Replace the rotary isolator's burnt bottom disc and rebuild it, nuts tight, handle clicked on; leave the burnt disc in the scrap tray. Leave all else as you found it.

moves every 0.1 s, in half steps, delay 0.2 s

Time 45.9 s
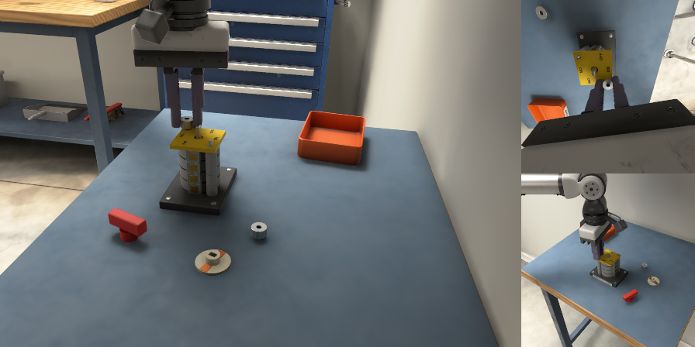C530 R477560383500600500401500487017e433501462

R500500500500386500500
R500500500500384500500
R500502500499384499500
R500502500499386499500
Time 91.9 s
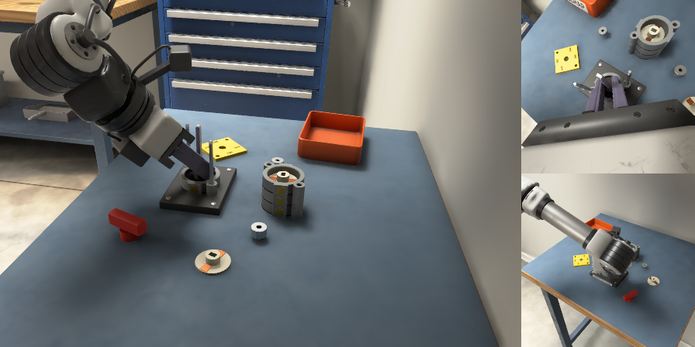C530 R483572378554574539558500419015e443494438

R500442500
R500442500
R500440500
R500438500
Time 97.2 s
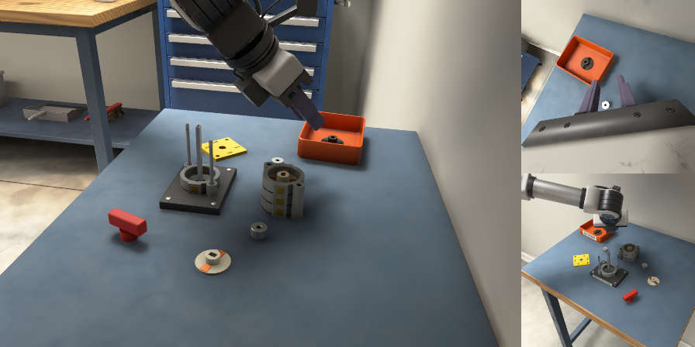C530 R518561391560574529544500410031e439495450

R440512403500512500500e517498445
R440512403500510500500e517502439
R441514401500510500500e517508434
R440516400500510500500
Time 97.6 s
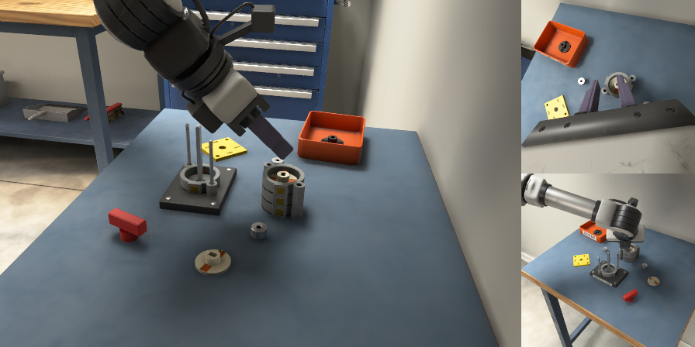C530 R505563369563574524535500406031e443496436

R441520404500510500500
R446522413
R453524426499506501500
R468524447
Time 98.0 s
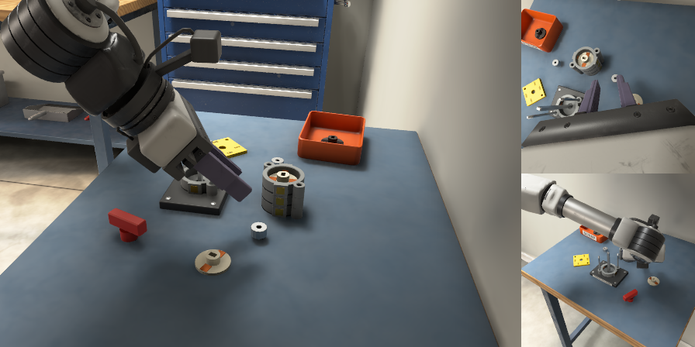C530 R494565351564574520530500405031e446498426

R481524469
R493516487
hold
hold
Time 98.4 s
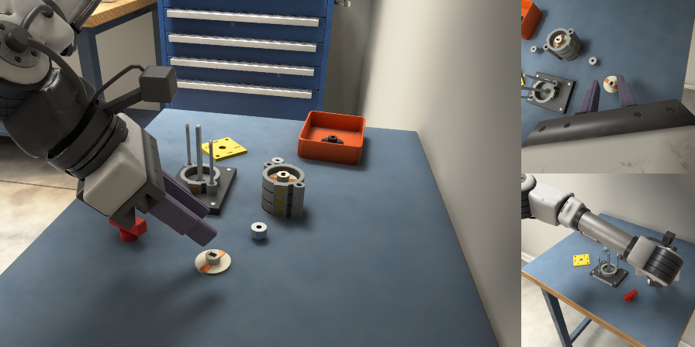C530 R487571339564574518527500404031e447502415

hold
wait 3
R508508503
R518518505
R520528506
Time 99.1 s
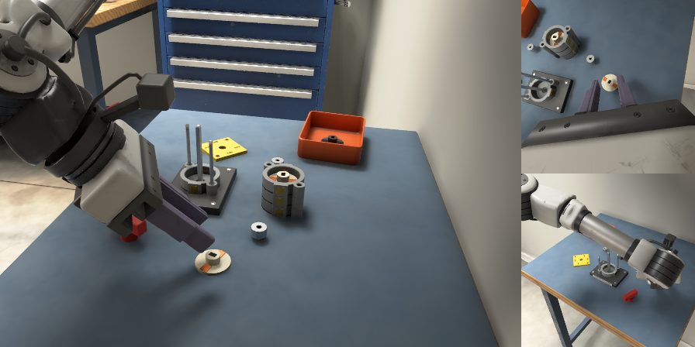C530 R487571339564574518527500404031e447502415

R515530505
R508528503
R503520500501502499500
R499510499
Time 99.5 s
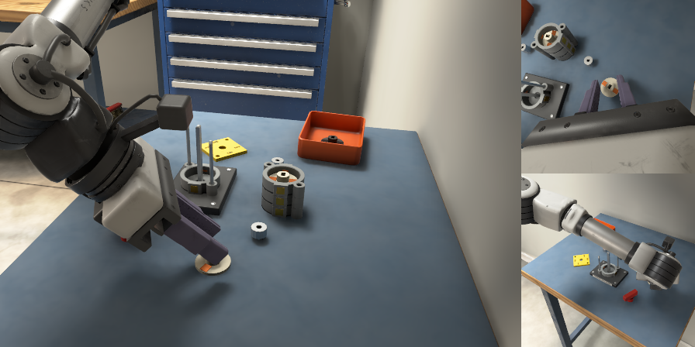C530 R491576340564574518527500404031e447505415

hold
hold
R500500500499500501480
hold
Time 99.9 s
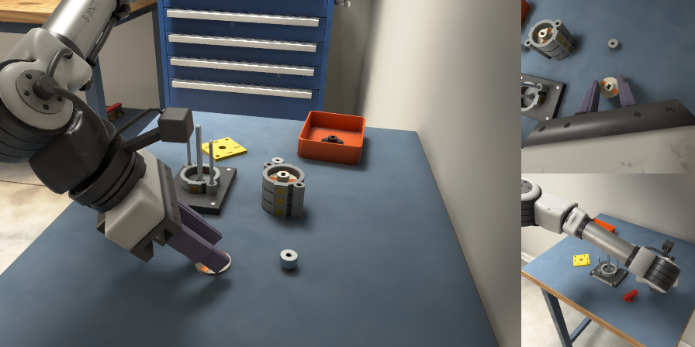C530 R491578340565574518527500404031e447506415

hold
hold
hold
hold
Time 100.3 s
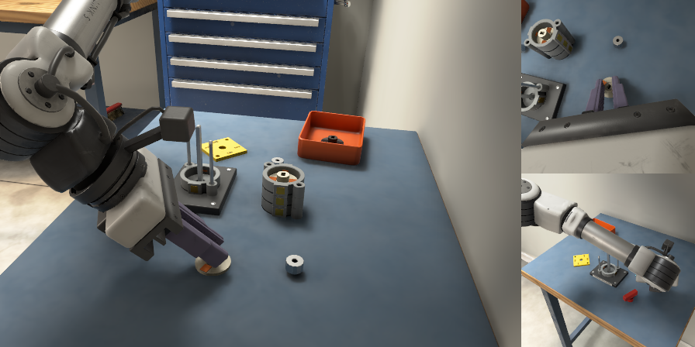C530 R491578340564574518527500404015e447506415

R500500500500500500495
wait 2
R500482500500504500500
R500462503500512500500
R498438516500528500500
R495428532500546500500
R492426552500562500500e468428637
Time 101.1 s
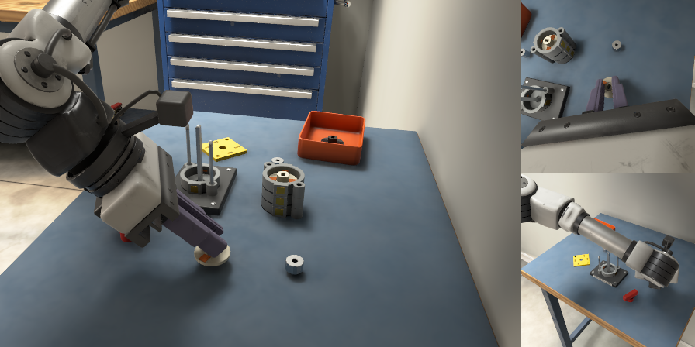C530 R491573340565574514521500402015e447504417

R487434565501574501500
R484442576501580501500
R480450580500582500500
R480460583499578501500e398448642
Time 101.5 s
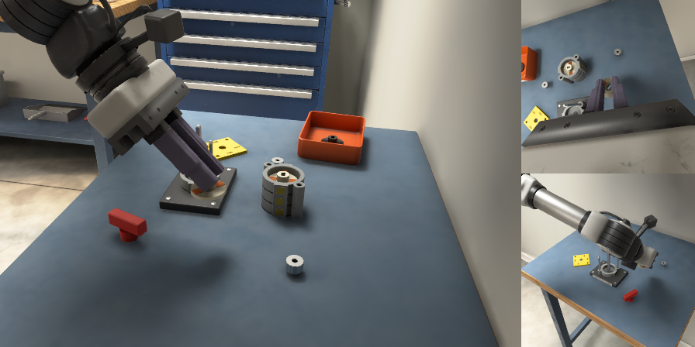C530 R488558353564574481470501405015e437489450

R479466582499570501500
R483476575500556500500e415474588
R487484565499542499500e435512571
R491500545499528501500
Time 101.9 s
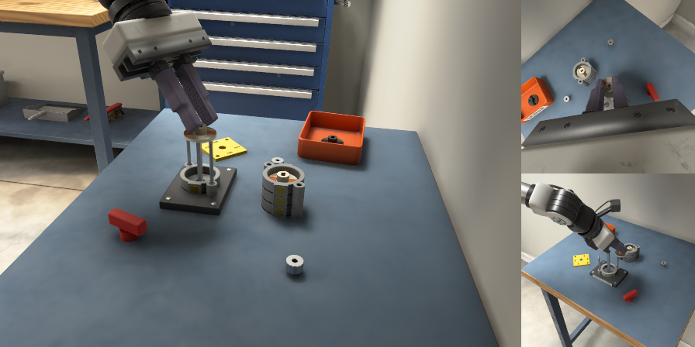C530 R484551367550574455432501427015e422481470

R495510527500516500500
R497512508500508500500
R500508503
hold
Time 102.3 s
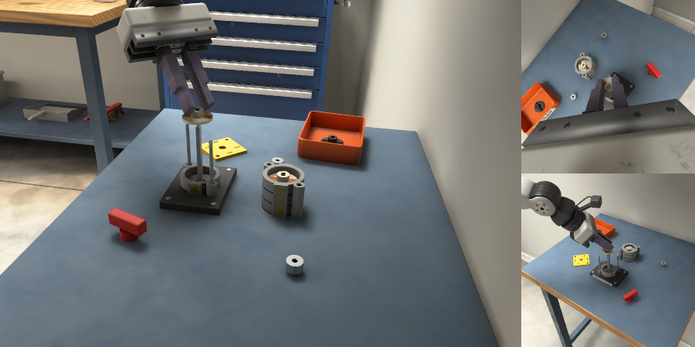C530 R483551376541574447420501439015e412483480

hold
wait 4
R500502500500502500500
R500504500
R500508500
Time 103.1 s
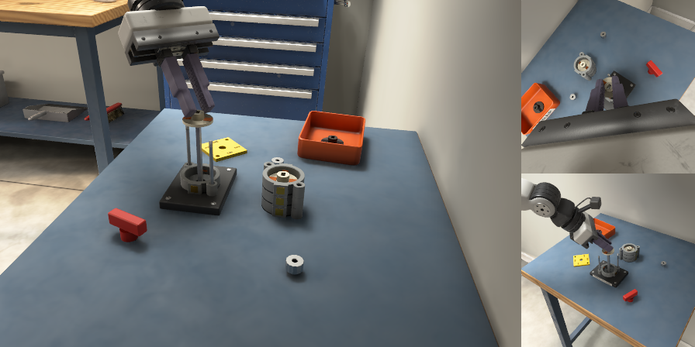C530 R483551376541574446420500440015e412484481

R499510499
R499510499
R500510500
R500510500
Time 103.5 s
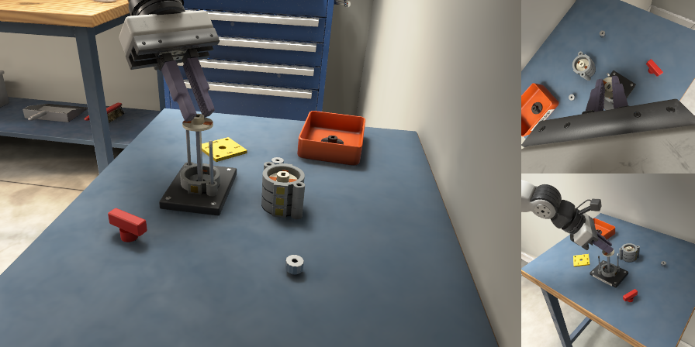C530 R482553375540574446420500441015e412485481

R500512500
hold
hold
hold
